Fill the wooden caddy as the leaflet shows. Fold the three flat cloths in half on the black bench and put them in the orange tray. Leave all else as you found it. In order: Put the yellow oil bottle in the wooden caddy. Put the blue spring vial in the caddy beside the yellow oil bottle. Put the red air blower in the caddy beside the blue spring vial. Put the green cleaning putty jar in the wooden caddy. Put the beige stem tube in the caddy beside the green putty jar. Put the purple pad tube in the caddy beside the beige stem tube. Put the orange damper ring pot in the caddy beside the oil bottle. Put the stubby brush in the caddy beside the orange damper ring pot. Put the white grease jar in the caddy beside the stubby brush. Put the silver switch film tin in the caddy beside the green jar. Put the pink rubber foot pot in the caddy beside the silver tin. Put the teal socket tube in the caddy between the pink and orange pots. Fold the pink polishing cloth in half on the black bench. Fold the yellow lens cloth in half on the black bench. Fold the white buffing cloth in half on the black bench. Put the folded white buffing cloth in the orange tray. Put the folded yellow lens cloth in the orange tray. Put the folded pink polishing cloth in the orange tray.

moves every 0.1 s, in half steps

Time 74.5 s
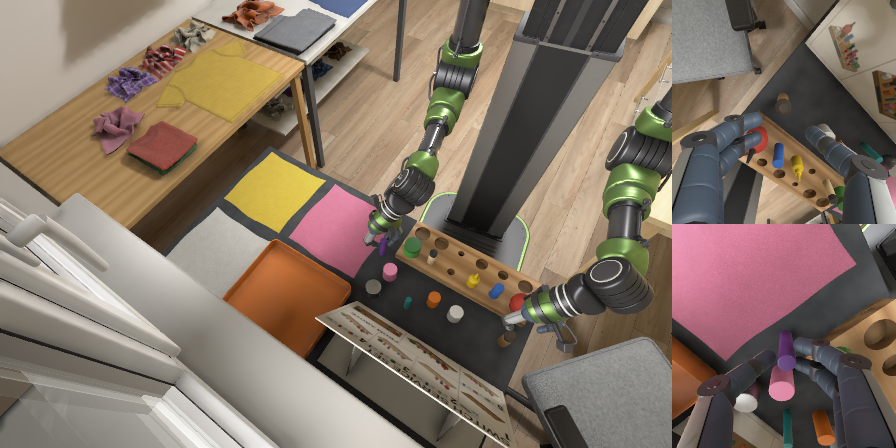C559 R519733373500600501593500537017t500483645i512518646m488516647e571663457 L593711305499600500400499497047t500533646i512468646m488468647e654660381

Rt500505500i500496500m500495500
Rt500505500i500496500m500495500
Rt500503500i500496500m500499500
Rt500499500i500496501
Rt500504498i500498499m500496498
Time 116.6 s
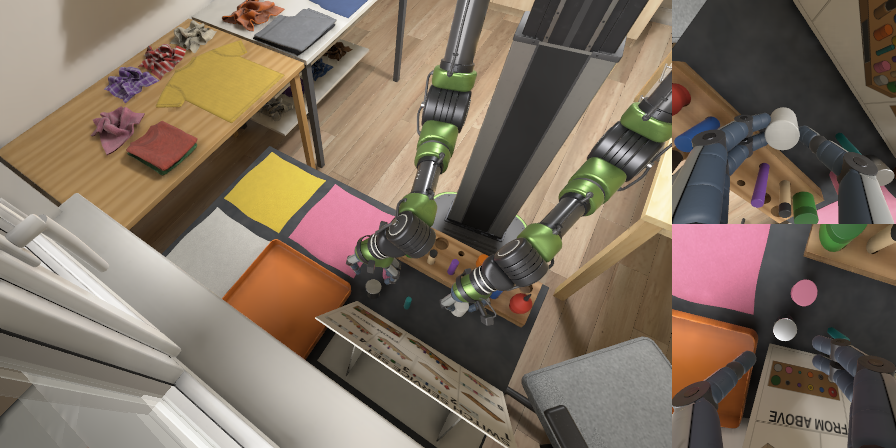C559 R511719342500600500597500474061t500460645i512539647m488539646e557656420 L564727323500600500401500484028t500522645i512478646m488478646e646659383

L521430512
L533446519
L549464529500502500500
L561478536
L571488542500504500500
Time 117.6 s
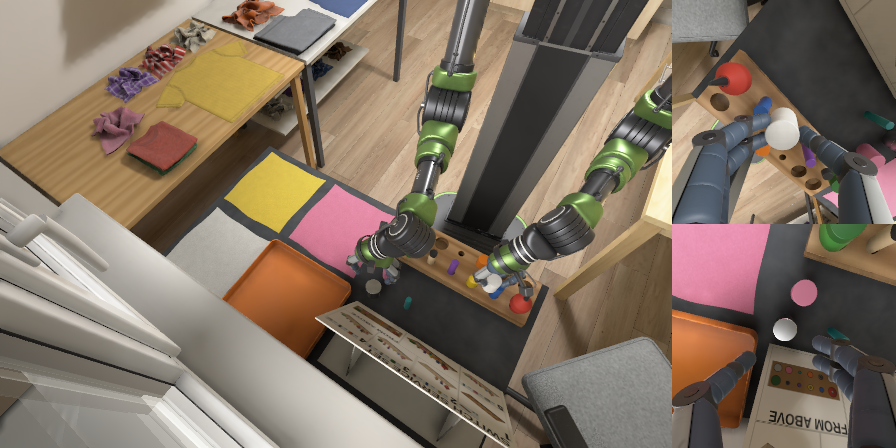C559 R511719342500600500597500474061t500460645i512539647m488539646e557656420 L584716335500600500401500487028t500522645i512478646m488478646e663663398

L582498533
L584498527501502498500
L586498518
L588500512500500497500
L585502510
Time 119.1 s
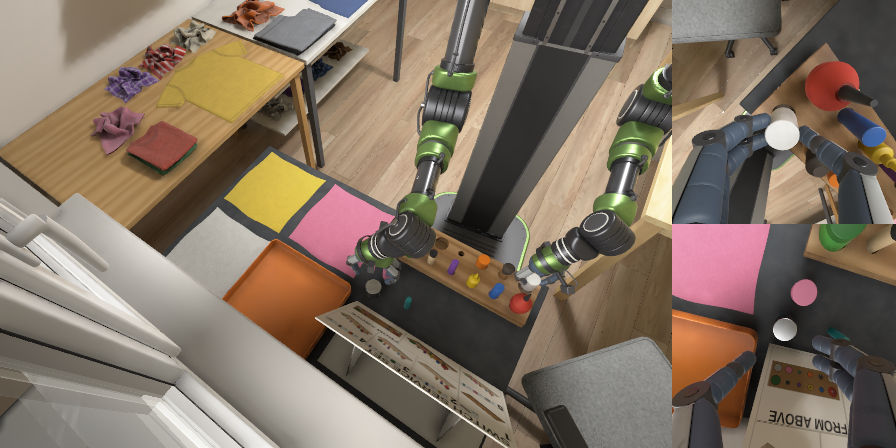C559 R511719342500600499597500474061t500460645i512539647m488539646e557656419 L614732340502600500401502488028t500522645i512478646m488478646e675662415

hold
hold
hold
Lt500491497i500509497
hold
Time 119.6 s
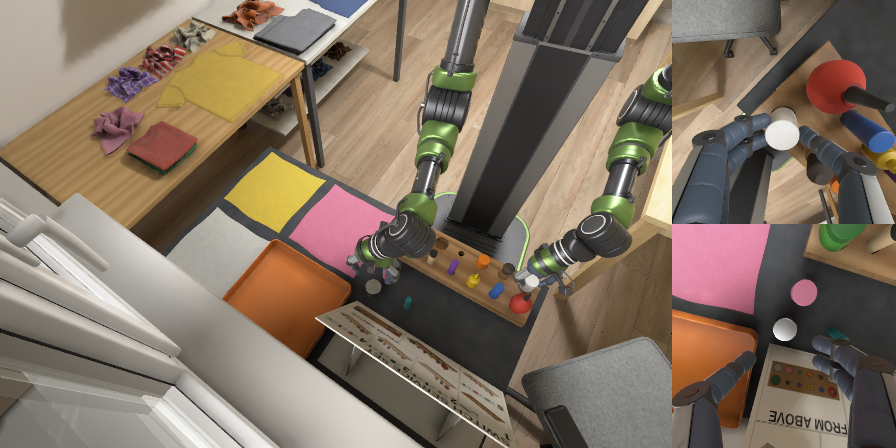C559 R511719342500600500597500474061t500460645i512539647m488539646e557656419 L614734340502600500401502488028t500523645i512478646m488478646e675662415

hold
L502500501
L502502501
L502506501
L499508502
L499512502
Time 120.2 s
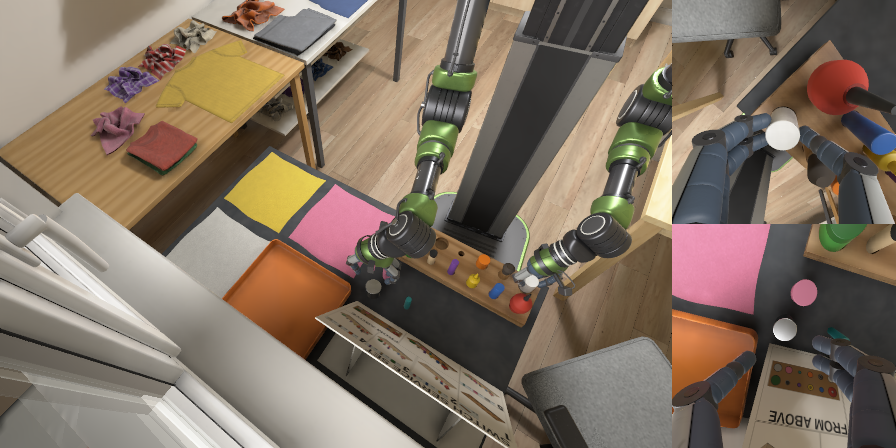C559 R511719342500600500597500474061t500460645i512539647m488539646e557656419 L614735340502600500401502488028t500523645i512478646m488478646e675662415

L499512502
L502514501
L502514501
L502514501
L502514501
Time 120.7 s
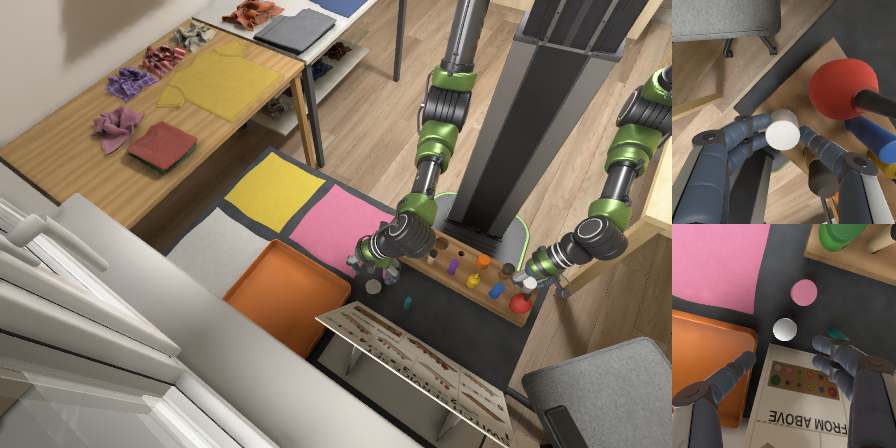C559 R511719342500600500597500474061t500460645i512539647m488539646e557656419 L614738340502600500401502488028t500523645i512478646m488478646e674662414

L502514501
L500514503
L500510503
L500506503
hold
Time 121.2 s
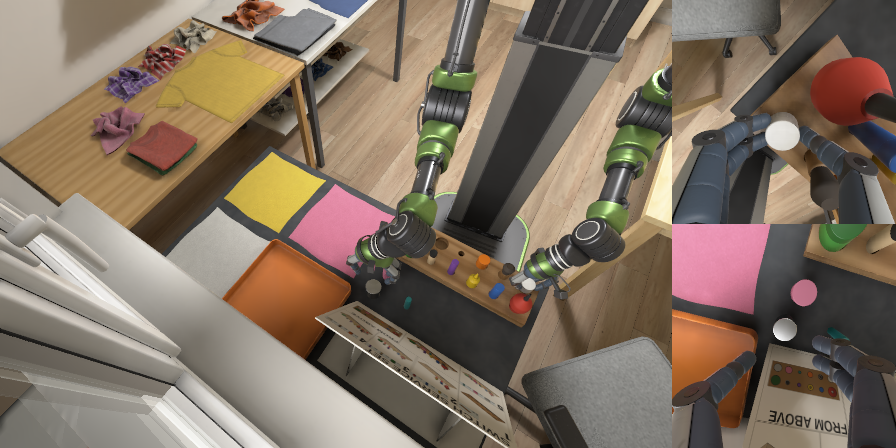C559 R511718343500600499597500474061t500460645i512539647m488539646e557656419 L614740340502600500401502488028t500523645i512478646m488478646e674662414

L502498501
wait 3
L500500503
hold
Lt500493498i500506498m500506498
Lt500498500i500502500m500502500
Lt500501500i500499500m500499500
Lt500502500i500498500m500498500
Lt500503500i500497500m500497500
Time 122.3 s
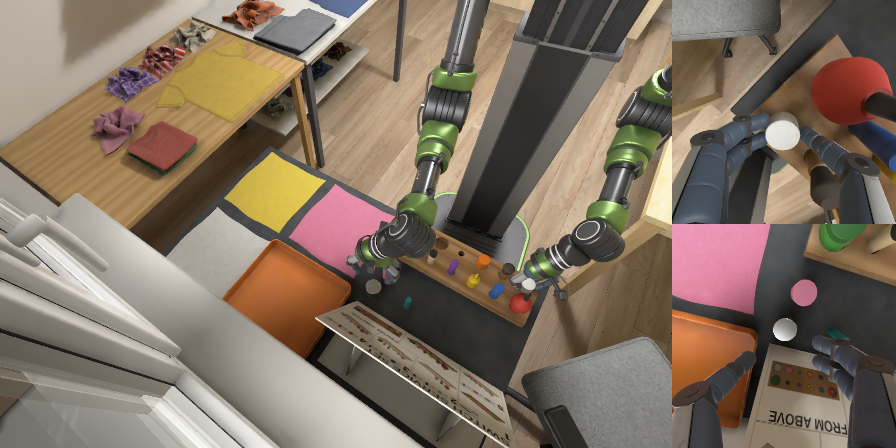C559 R511719342500600500597500474061t500460645i512539647m488539646e557656419 L614740340502600500401502488032t500525645i512476646m488476646e674662414

Lt500504500i500496500m500496500
Lt500507500i500494500m500494500
Lt500505500
Li500496500m500496500
Lt500501500
L502496501
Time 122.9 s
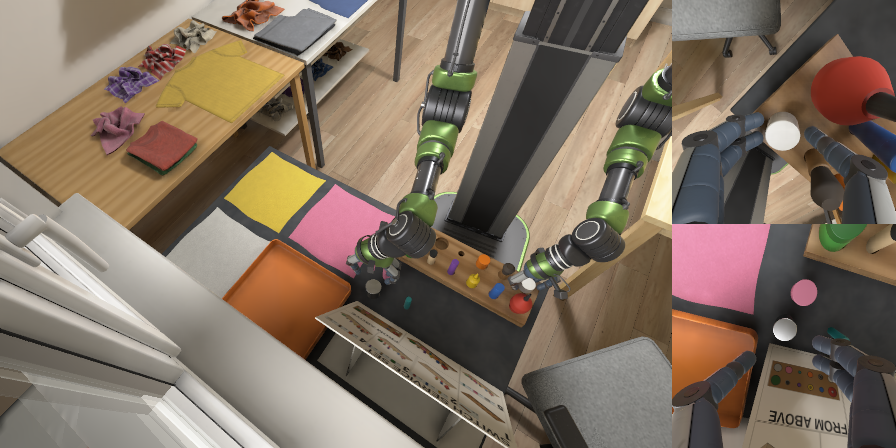C559 R511719342500600499597500474061t500460645i512539647m488539646e557656419 L614740340502600500401502488045t500531645i512470646m488470646e674662414

L502486501
L502474501
L500456503
L499440502
L499430502
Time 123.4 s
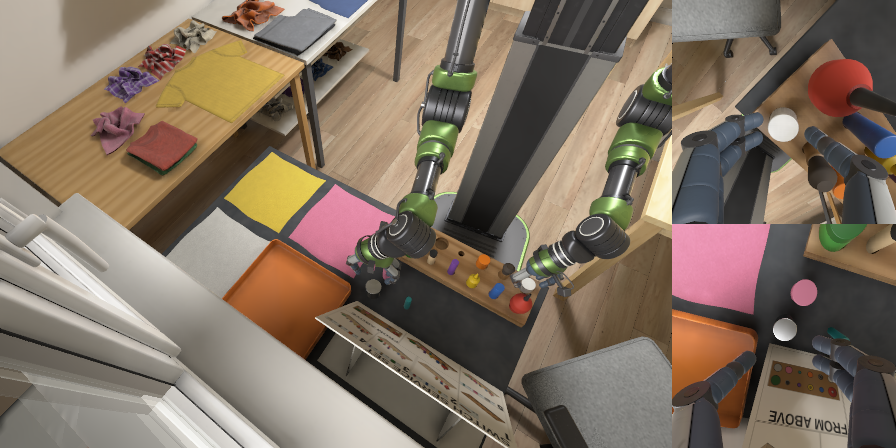C559 R511719342500600500597500474061t500460645i512539647m488539646e557656419 L614735340502600500401502488045t500531645i512469646m488469646e675662415

L500424500
L502422501
L502422501
L502428501
L502434501
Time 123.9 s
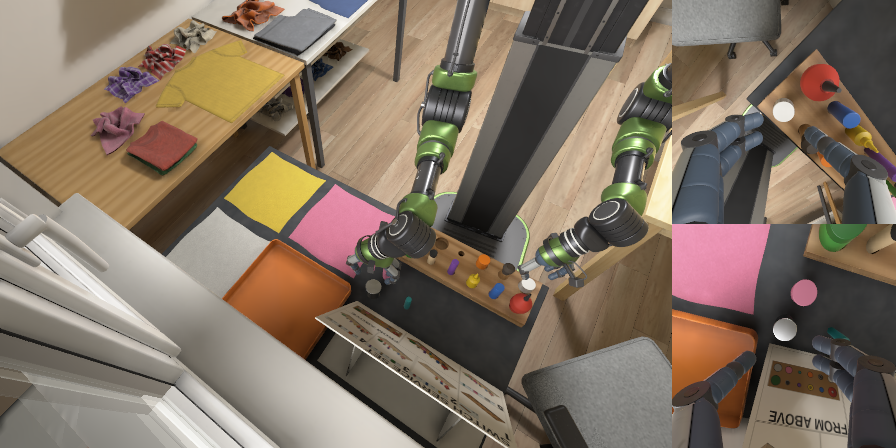C559 R511719342500600500597500474061t500460645i512539647m488539646e557656419 L614720340502600500401502488045t500531645i512469646m488469646e676662416

L502448501
L502460501
L500474503
hold
hold
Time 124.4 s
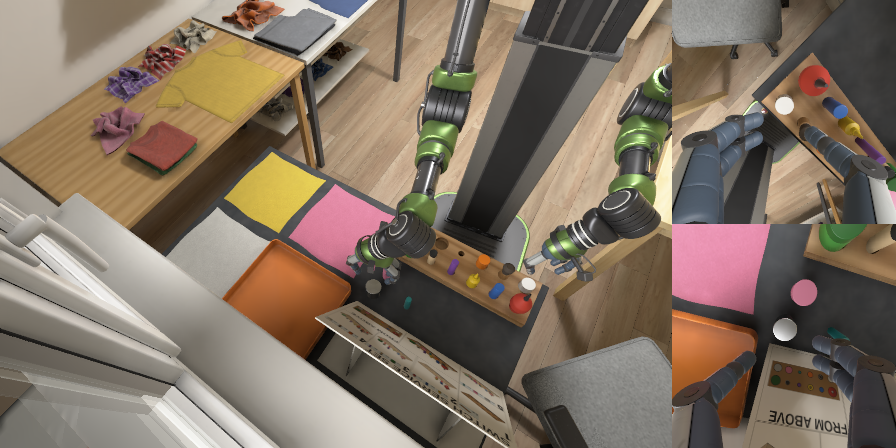C559 R511719342500600500597500474061t500460645i512539647m488539646e557656419 L614713340502600500401502488045t500531645i512469646m488469646e675662416

hold
hold
R502506501 L503496497
R502516501 L506494492
R500530503 L511490483
R500542503 L515488479
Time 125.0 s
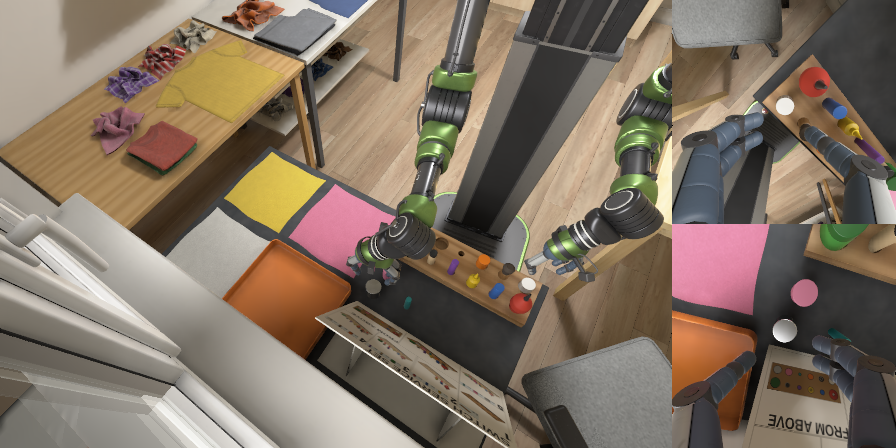C559 R511721342500600500597500474061t500460645i512539647m488539646e557656419 L615712339502600500401502488045t500531645i512469646m488469646e675662415

R500548503 L516486474500500503500
R500552503 L517484473
R502554501 L518484471
R500554503 L520484472
R500554503 L520484472
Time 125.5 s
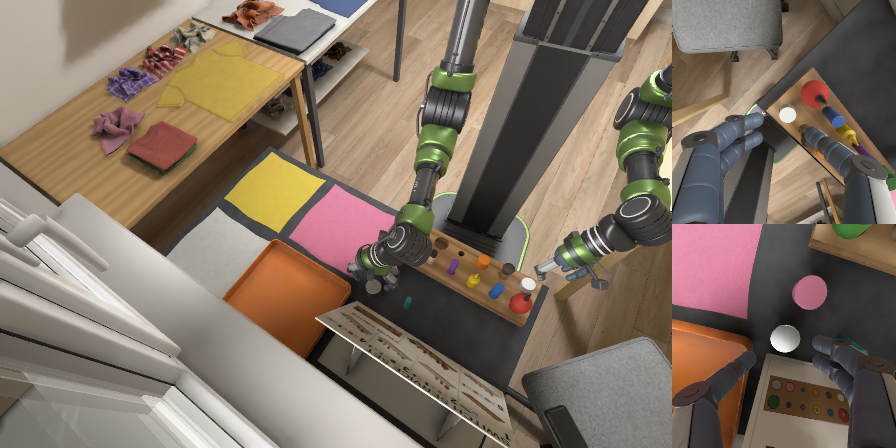C559 R511730342500600500597500474061t500460645i512539647m488539646e556655418 L618710334501600500401501488045t500531645i512469646m488469646e672662413

R500554503 L518484471
R500550503 L518484471
R502544501 L518484471
R502536501 L517484475499500502500
R503528503 L516486477
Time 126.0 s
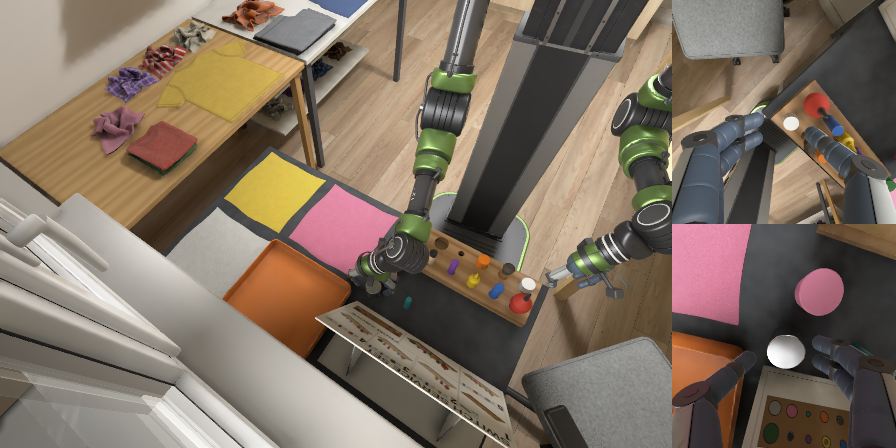C559 R511740343500600500597500474061t500460645i512539647m488539646e555654415 L621707328501600500401501488045t500531645i512469646m488469646e670663410

R502516501500500500500 L512488482
L509492486
L506494492
hold
hold
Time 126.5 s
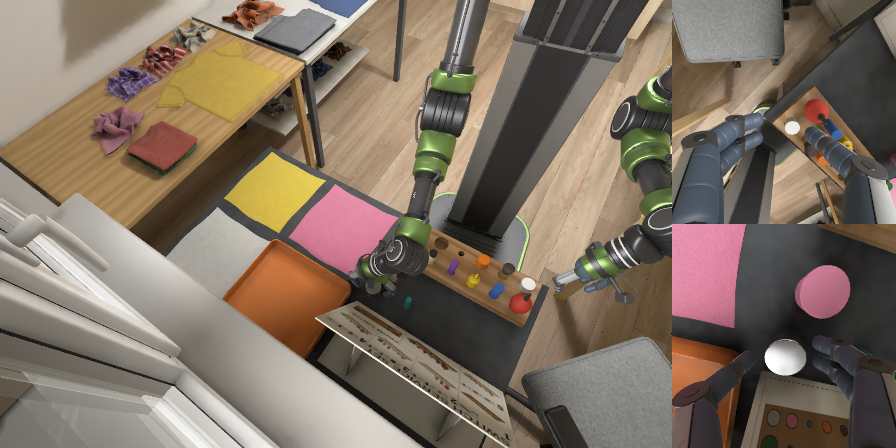C559 R511742343500600500597500474061t500460645i512539647m488539646e555653413 L623705325500600500401500488045t500531645i512469646m488469646e669663408

hold
hold
Rt500505500i500495500m500495500
hold
Rt500505500i500495500m500495500
Rt500505500i500495500m500495500
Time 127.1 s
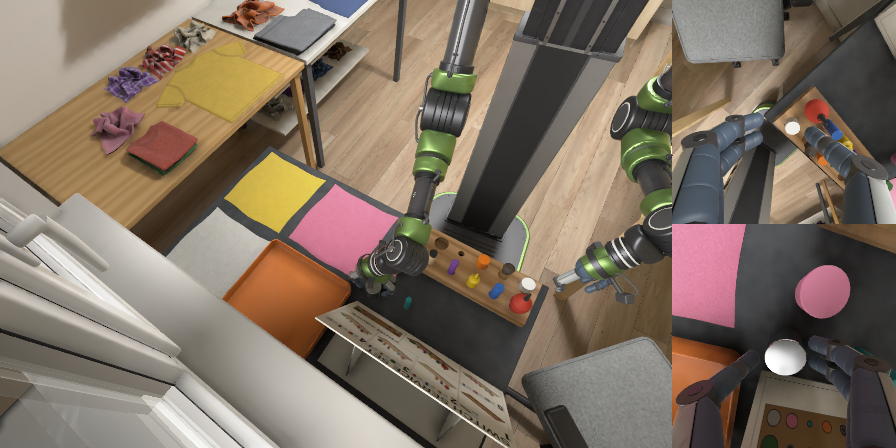C559 R511742343500600500597500474052t500465645i512534647m488534646e555653413 L623705325500600500401500488045t500531645i512469646m488469646e669663408

Rt500505500i500495500m500495500
Rt500505500i500495500m500495500
Rt500505500i500495500m500495500
Rt500505500i500495500m500495500
Rt500504500i500495500m500495500
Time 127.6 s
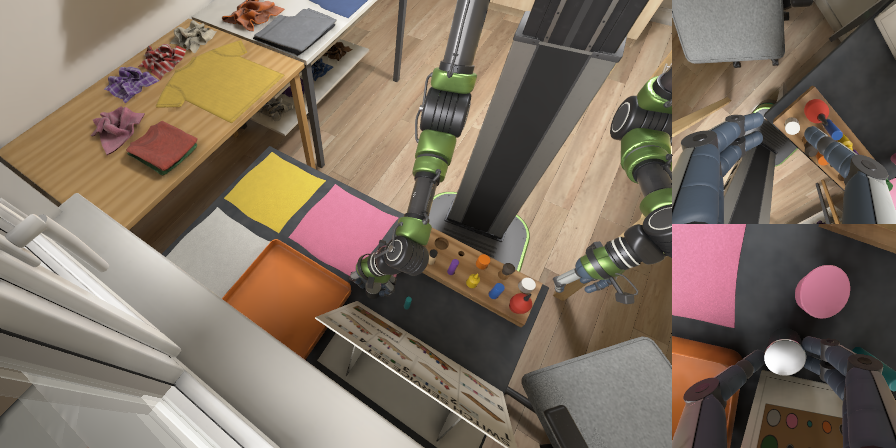C559 R511742343500600500597500474038t500472645i512528647m488527647e555653413 L623705325500600500401500488045t500531645i512469646m488469646e669663408

Rt500499500i500499500m500495500
Rt500502499i500498499m500498499
Rt500508498i500494498m500496499
Rt500514497i500491498m500493498
Rt500514497i500490498m500491498
Rm500490498
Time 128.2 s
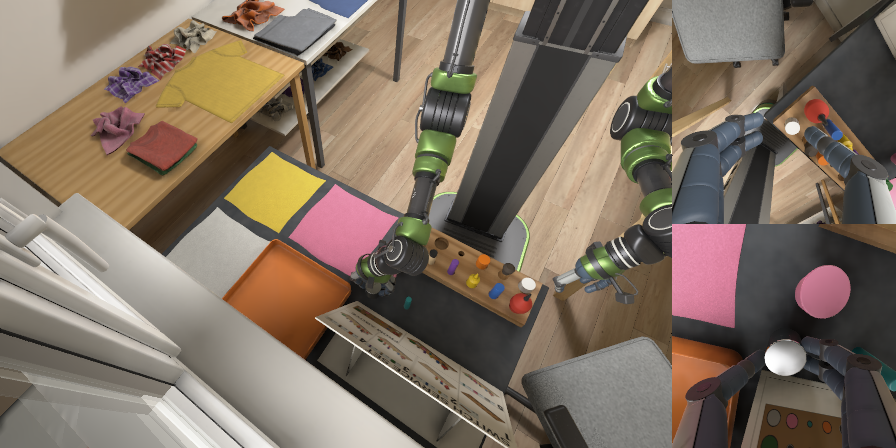C559 R511742343500600500597500474036t500474645i512527647m488526646e555653413 L623705325500600500401500488045t500531645i512469646m488469646e669663408

Ri500489497
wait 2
R500486503
R500472503
R500450503
R500432503
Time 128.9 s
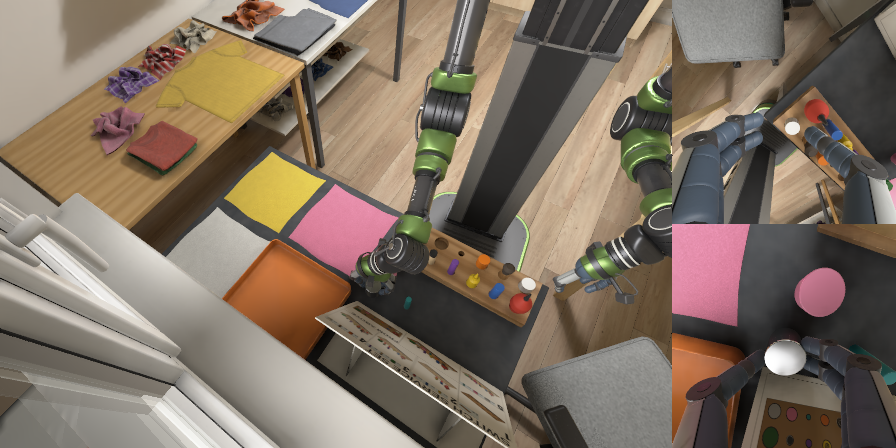C559 R511739343500600500597500474036t500474645i512527646m488526647e555654415 L623705325500600500401500488045t500531645i512469646m488469646e669663408

R502422504
R505420507
R513428513
R522442523
R535458536
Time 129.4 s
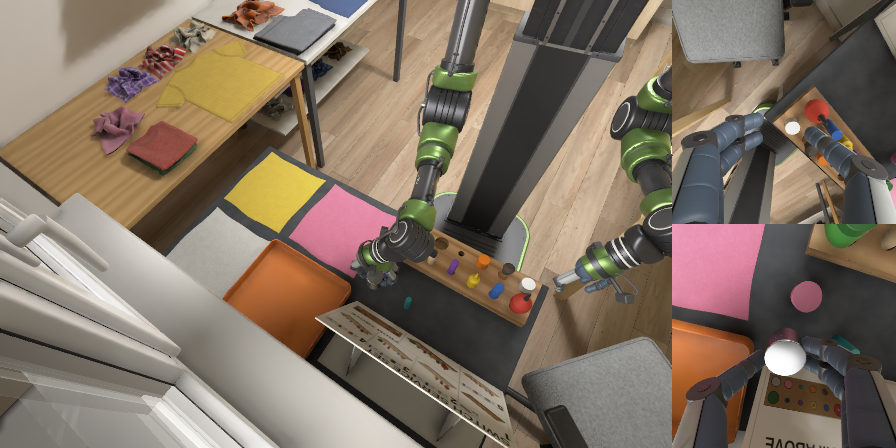C559 R512725344500600500597500474036t500474645i512527646m488526647e558656420 L623705325500600500401500488045t500531645i512469646m488469646e669663408

R543474548
R553486556500498500500
R556494561
R559498563
R561498565502498501500
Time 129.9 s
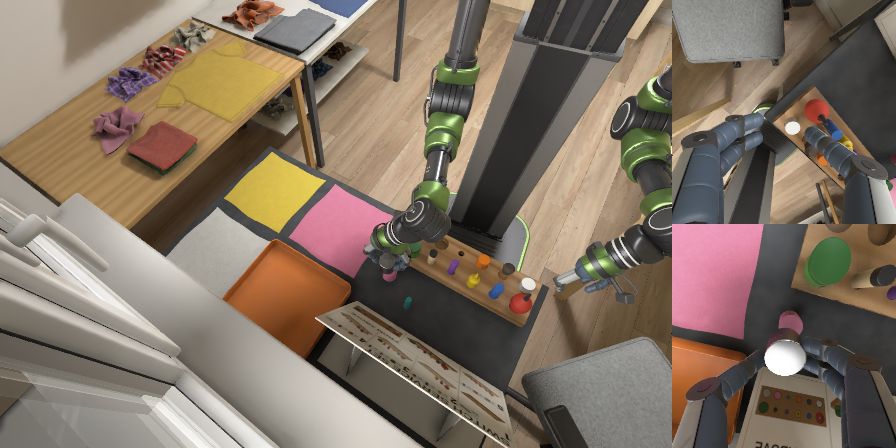C559 R521722354500600499597500475036t500474645i512527646m488526647e563661432 L623705325500600500401500488045t500531645i512469646m488469646e669663408

R560500566
R560498566500498500500
R560500566
R561498565501498498500
R561500565501498498500
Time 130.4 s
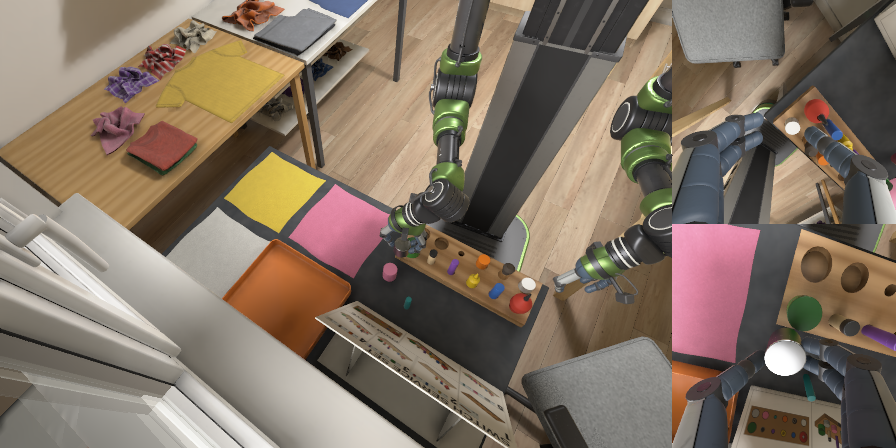C559 R531722364499600500597500476036t500474645i512527646m488526647e568663446 L623705325500600500401500488045t500531645i512469646m488469646e669663408

R561498565
R560500566500498500500
R560500566
R558502562500496500500
R555506560
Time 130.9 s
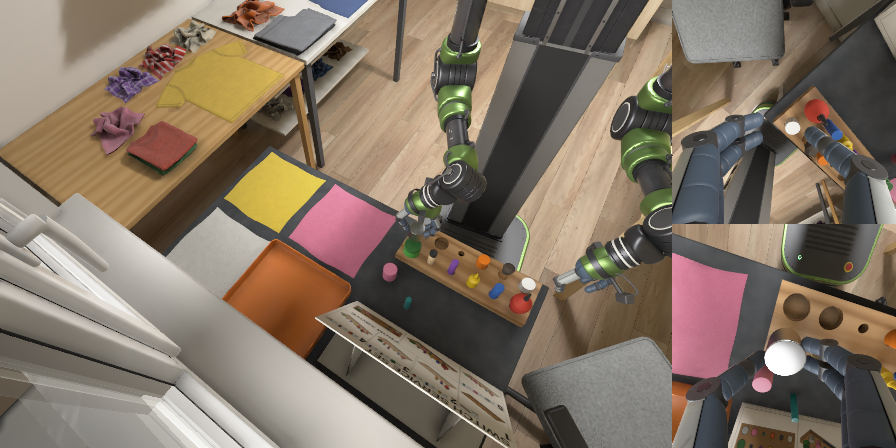C559 R544722378499600500597501478035t500474645i512527646m488526647e570663460 L623705325500600500401500488045t500531645i512469646m488469646e669663408

R545520549
R535534539
R523548526
R513556516
R505550507
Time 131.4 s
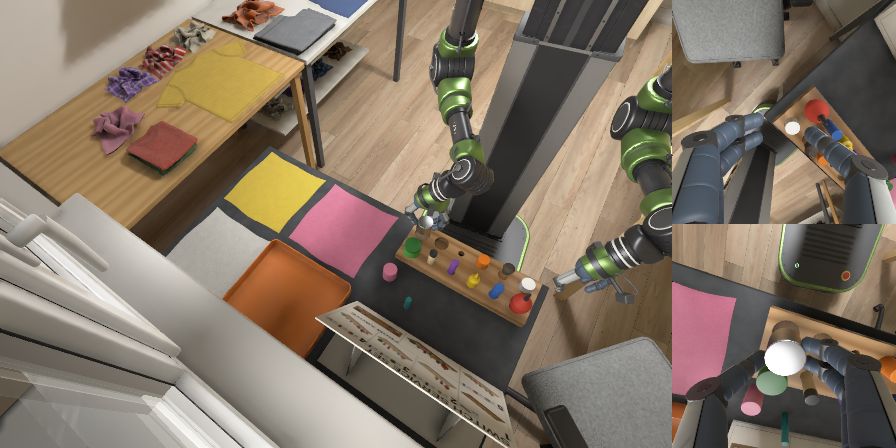C559 R550729385499600500598501479035t500474645i512527646m488526647e569662467 L623705325500600500401500488045t500531645i512469646m488469646e669663408

R502542504
R502526501
hold
hold
hold
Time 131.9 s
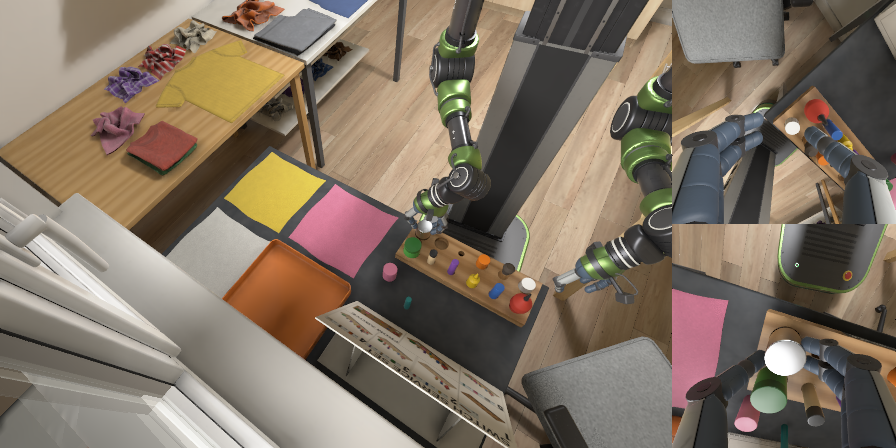C559 R551734385500600500598500479035t500474645i512527646m488526647e569662466 L623705325500600500401500488045t500531645i512469646m488469646e669663408

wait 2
R500502500
R502504501
R502506501
R502510501
R500512503
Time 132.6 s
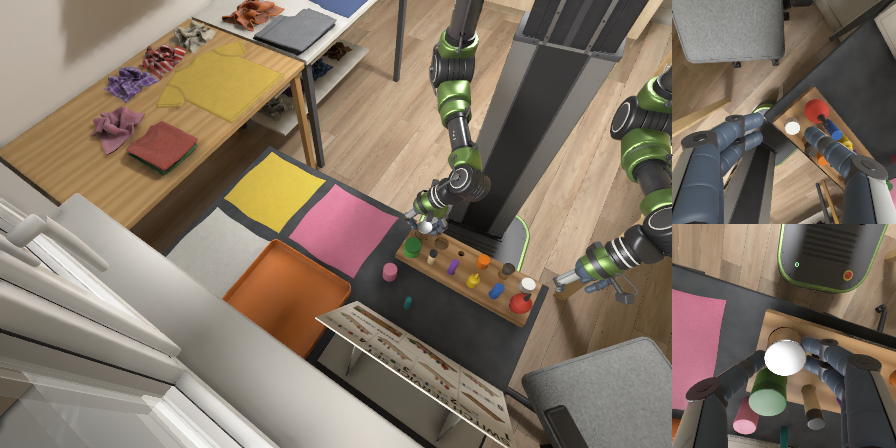C559 R551735385500600500598500479035t500474645i512527646m488526647e569662466 L623705325500600500401500488045t500531645i512469646m488469646e669663408

R500514503
R500514503
R502514501
R502514501
R502514501
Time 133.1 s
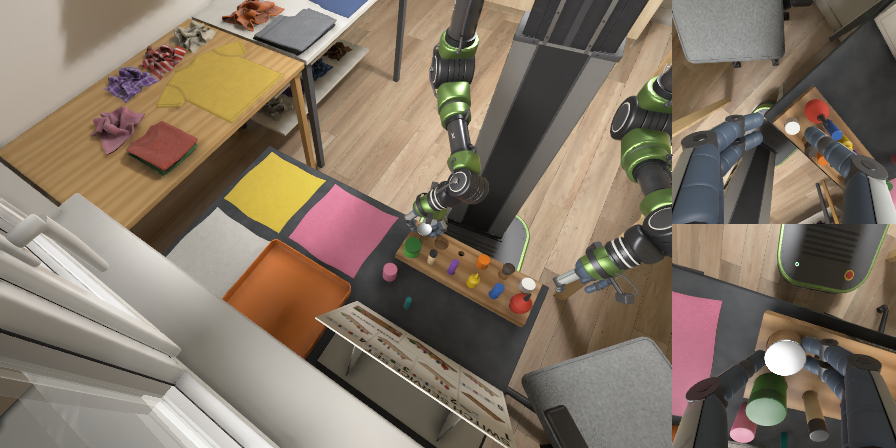C559 R551738385500600500598500479035t500474645i512527646m488526647e569663465 L623705325500600500401500488045t500531645i512469646m488469646e669663408

R500512503
R499512502
Ri500490498m500489497
hold
R502498501
hold
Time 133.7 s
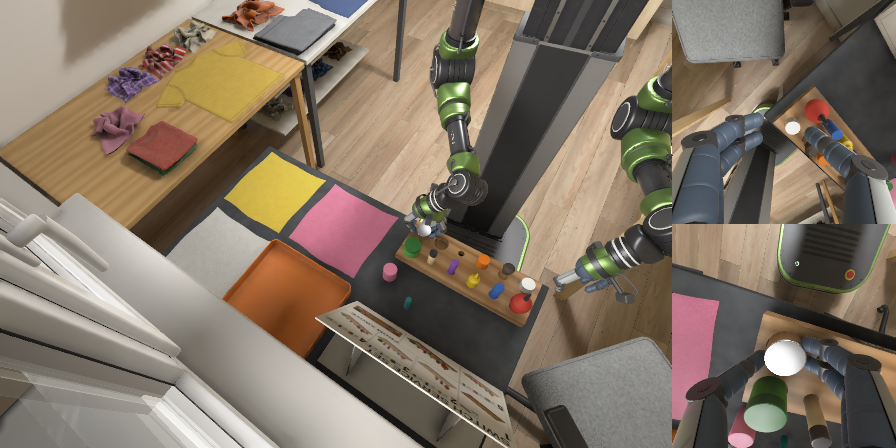C559 R551740385500600500598500479035t500474645i512527646m488526646e569663465 L623705325500600500401500488045t500531645i512469646m488469646e669663408

hold
hold
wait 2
Rt500508498i500493499m500493498
Rt500502500i500498500m500498500
Rt500499500i500501500m500501500
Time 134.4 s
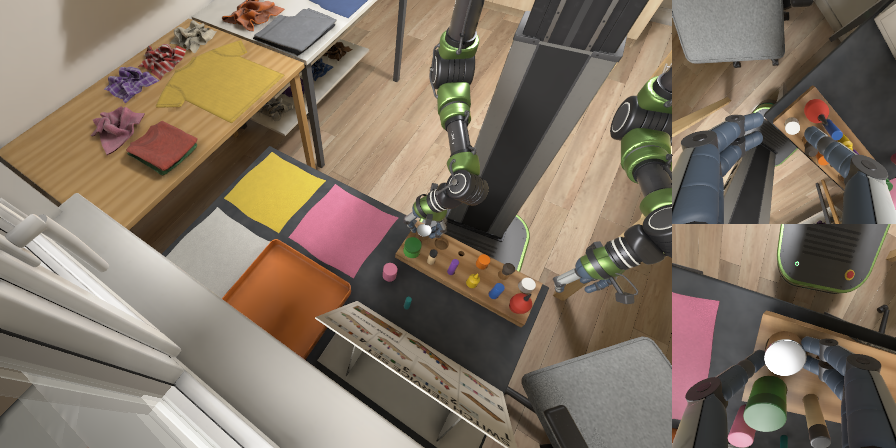C559 R551740385500600500598500479036t500473645i512527647m488526646e569663465 L623705325500600500401500488045t500531645i512469646m488469646e669663408

Rt500498500i500502500m500502500
Rt500497500i500504500m500504500
Rt500495500i500505500m500506500
Rt500491500i500508500m500509500
Rm500507500
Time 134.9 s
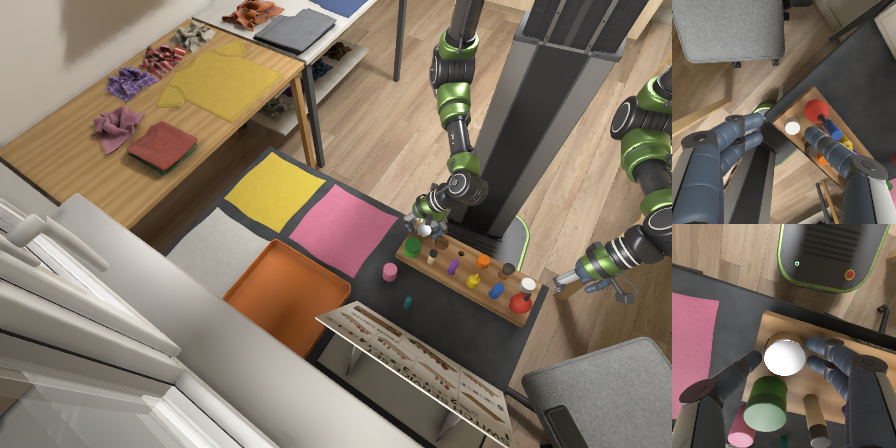C559 R551740385500600500598500479051t500465645i512534647m488534647e569663465 L623705325500600500401500488045t500531645i512469646m488469646e669663408

hold
hold
R500496503
R500488503
R500476503
R500460503
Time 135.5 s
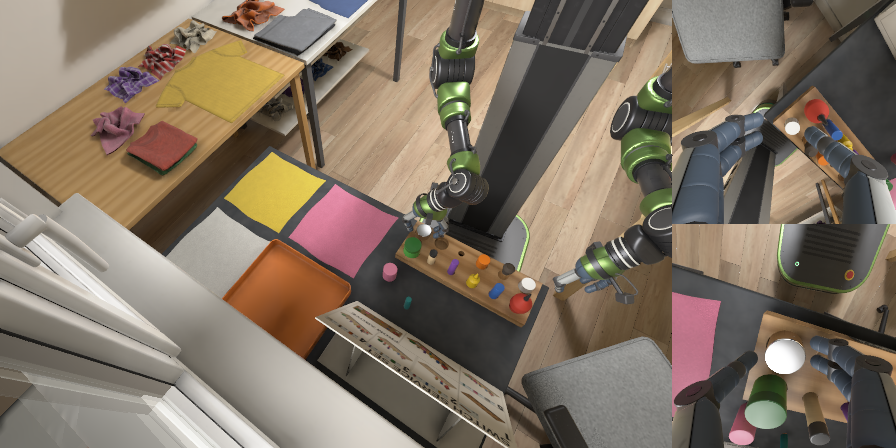C559 R551738385500600500598500479057t500462645i512537647m488537647e569662465 L623705325500600500401500488045t500531645i512469646m488469646e669663408

R500446500
R500438500
R500438500
R500448500
R502462501
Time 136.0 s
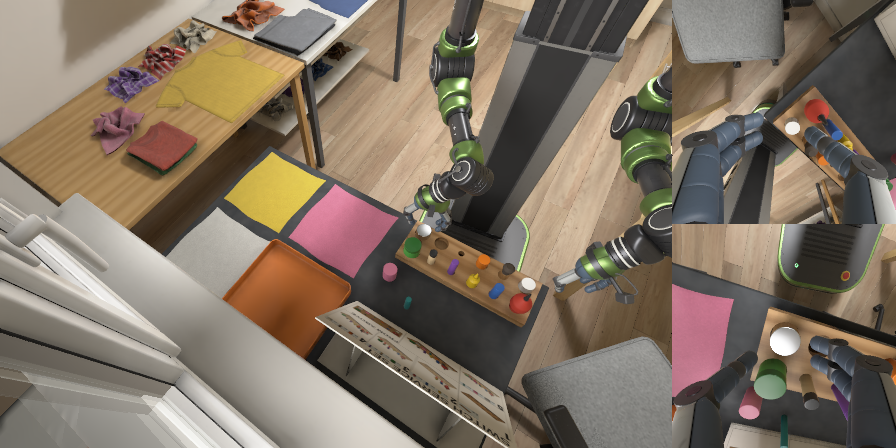C559 R551728385500600500598500479057t500462645i512537647m488537647e569662467 L623705325500600500401500488045t500531645i512469646m488469646e669663408

R500478503
R500488503
hold
hold
hold
R493500492500498500500t500501500i500499500m500499500
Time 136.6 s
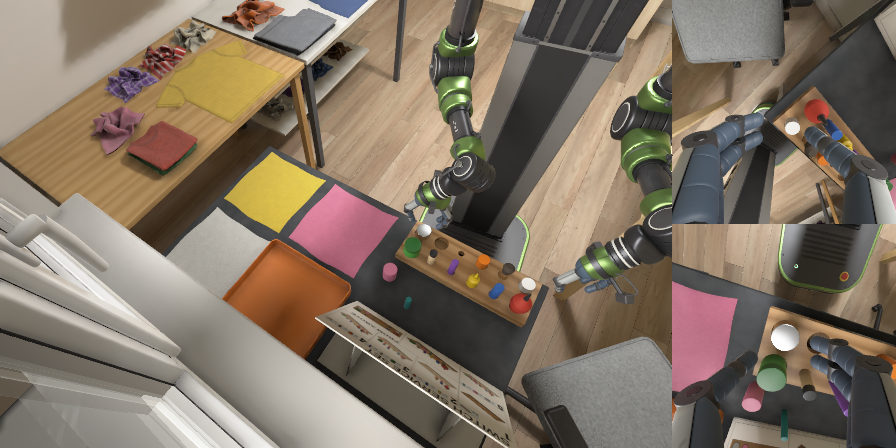C559 R551725385500600500598500479057t500462645i512537647m488537647e569662467 L623705325500600500401500488045t500531645i512469646m488469646e669663408

R482500481500496500500
R467500465500492500500
R457498452500490500500
R447498444500488500500
R444498439500488500500
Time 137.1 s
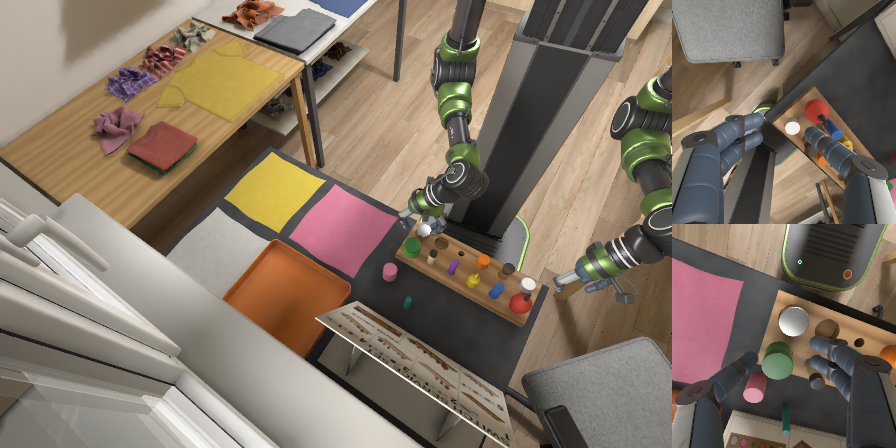C559 R545725378500600500599500483056t500463645i512536647m488536647e570663461 L623705325500600500401500488045t500531645i512469646m488469646e669663408

R443498441500488500500
R441498439500488500500
R441498439499486502500
R442498438499486502500
R442498438499486502500
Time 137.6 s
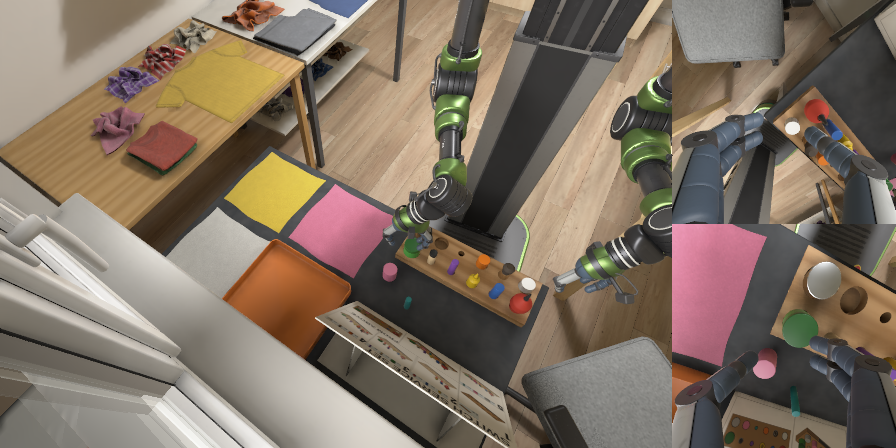C559 R534725366500600501600500492056t500463645i512536647m488536647e568663449 L623705325500600500401500488045t500531645i512469646m488469646e669663408

R444500439500488500500
R449508446500488500500
R457520455500490500500
R470538468499492502500
R482554481
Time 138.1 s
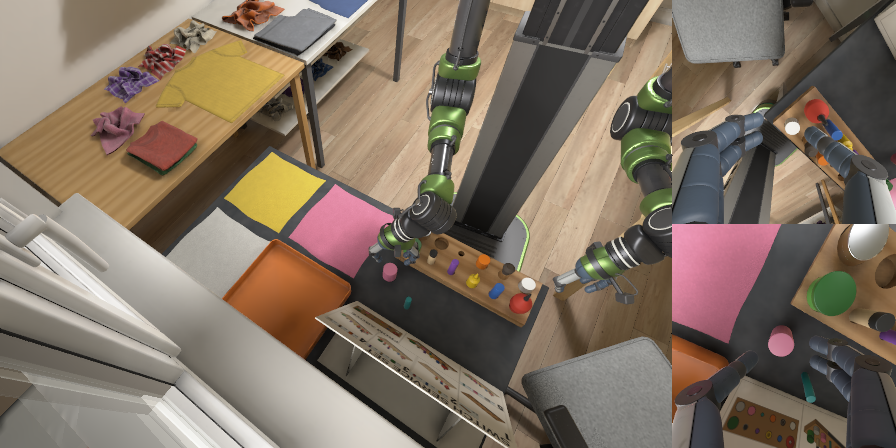C559 R524728356501600501600499499056t500463645i512536647m488536647e565662438 L623705325500600500401500488045t500531645i512469646m488469646e669663408

R492564491
R497564497
R500554500
R500542503
R500526503
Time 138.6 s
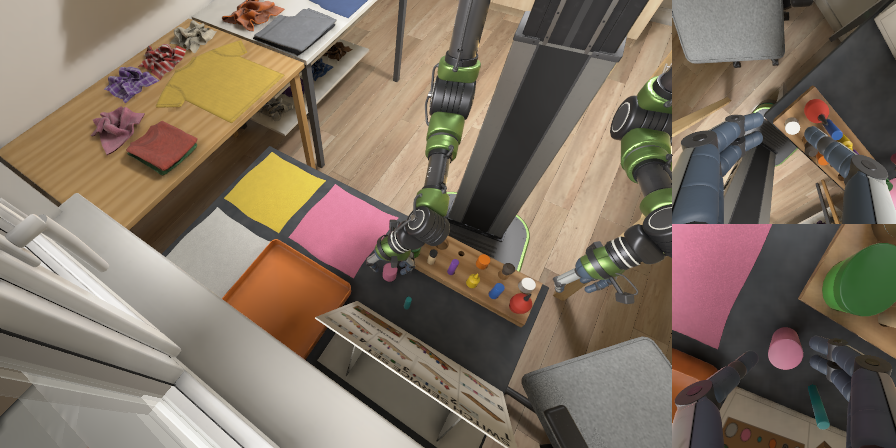C559 R523739355500600501600500500056t500463645i512536647m488536647e564661435 L623705325500600500401500488045t500531645i512469646m488469646e669663408

hold
hold
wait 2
Rt500505500i500495500m500495500
hold
Rt500505500i500495500m500495500
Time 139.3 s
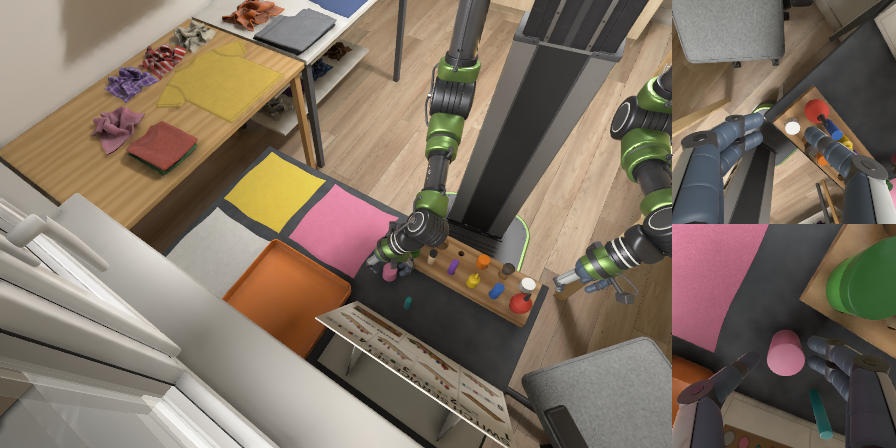C559 R523741355500600500600500500050t500466645i512533647m488533647e564661435 L623705325500600500401500488045t500531645i512469646m488469646e669663408

Rt500505500i500494500m500495500
Rt500505500i500494500m500495500
Rt500505500i500494500m500495500
Rt500505500i500494500m500495500
Rt500505500i500494500m500495500
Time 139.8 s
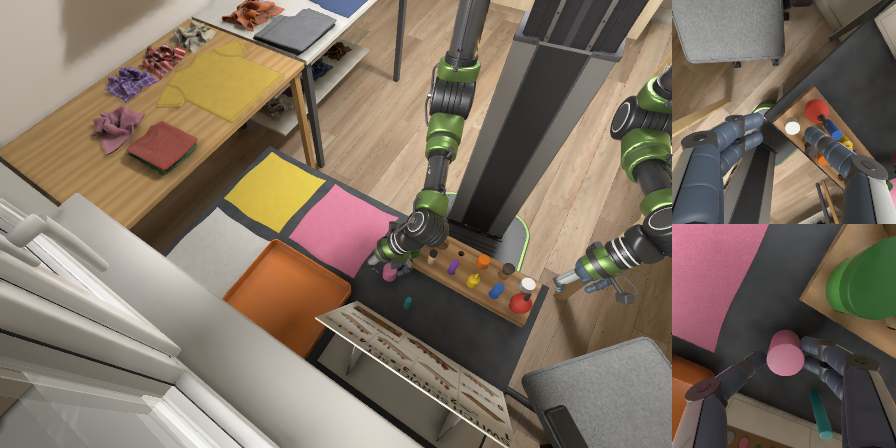C559 R523741355500600500600500500036t500473645i512525647m488526647e564661435 L623705325500600500401500488045t500531645i512469646m488469646e669663408

Rt500505500i500494500m500495500
Rt500502499i500498499m500498499
Rt500506498i500495498m500496499
Rt500510497i500492497m500493498
Rt500511496i500491497m500492497
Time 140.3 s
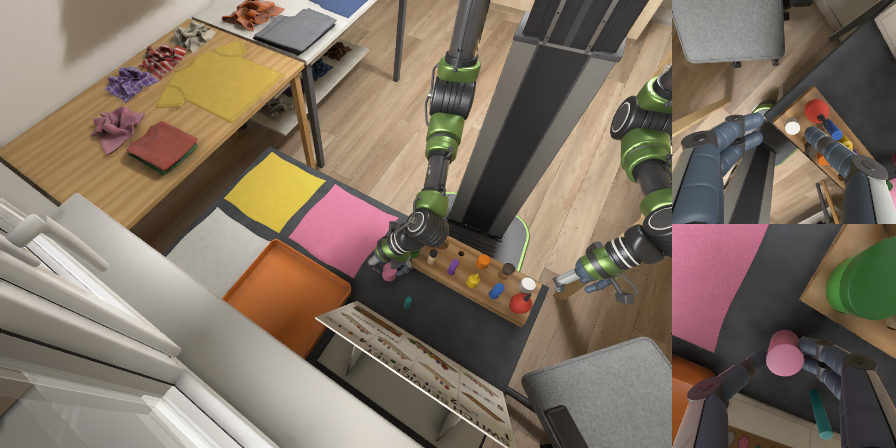C559 R523741355500600500600500500032t500475645i512523647m488525647e564661435 L623705325500600500401500488045t500531645i512469646m488469646e669663408

Rt500511497m500491498
hold
hold
R502486501
R500472500
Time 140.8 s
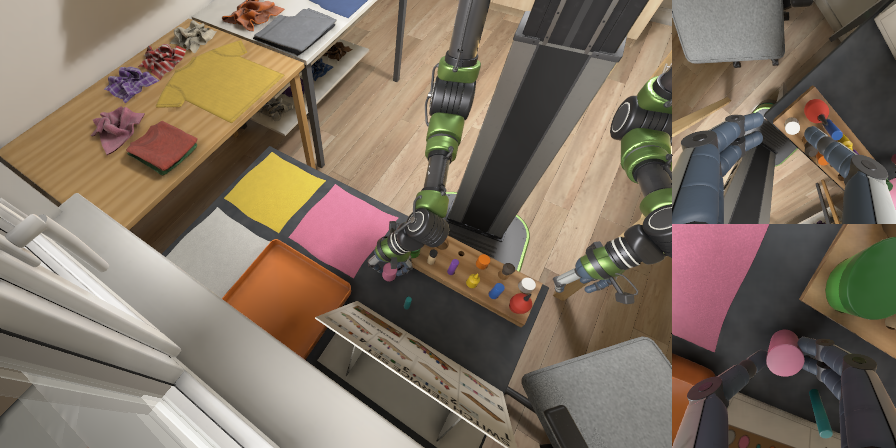C559 R523740355500600500600500500031t500475645i512523647m488524647e564661435 L623705325500600500401500488045t500531645i512469646m488469646e669663408

R500448500
R500432503
R500420503
R502416504
R508420506
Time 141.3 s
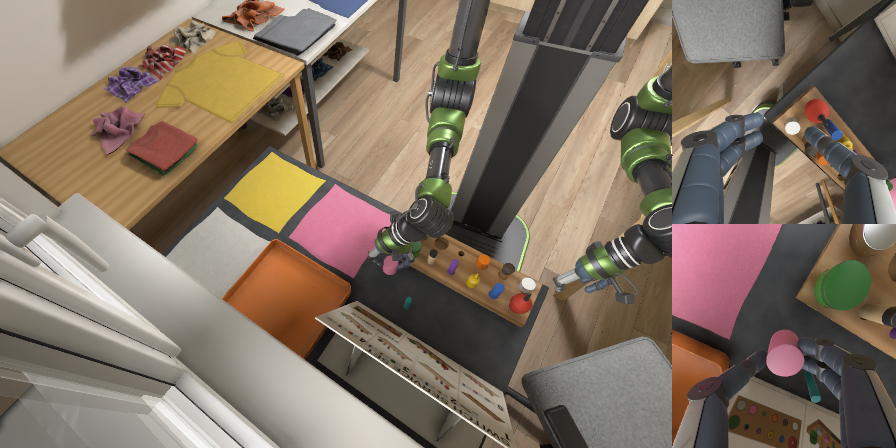C559 R523727355500600500600500500031t500475645i512523647m488524647e565662437 L623705325500600500401500488045t500531645i512469646m488469646e669663408

R515428510
R530444517501494498500
R542458524500488500500
R556474533498484499500
R567486539498482499500
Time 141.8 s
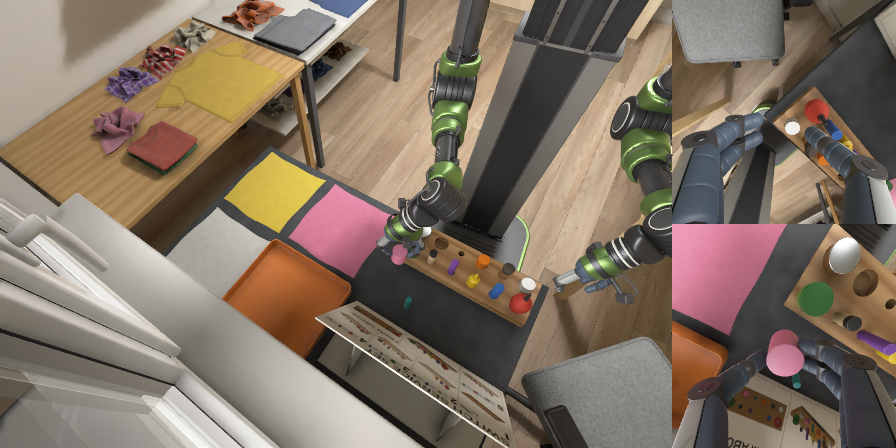C559 R530718358500600500600500505031t500475645i512523647m488524647e567663443 L623705325500600500401500488045t500531645i512469646m488469646e669663408

R574494542498482499500
R576498543500480500500
R577498542500480500500
R577498542500480500500
R577498542498480499500
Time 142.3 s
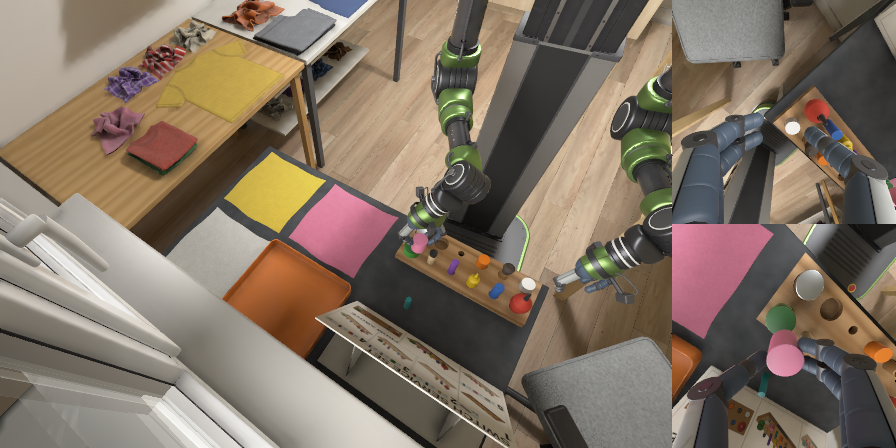C559 R544718366500600499598500518031t500475645i512523647m488524647e569663455 L623705325500600500401500488045t500531645i512469646m488469646e669663408

R577500545500480497500
R577500545500480497500
R576502543500482497500
R568508537498482499500
R558520534498484499500
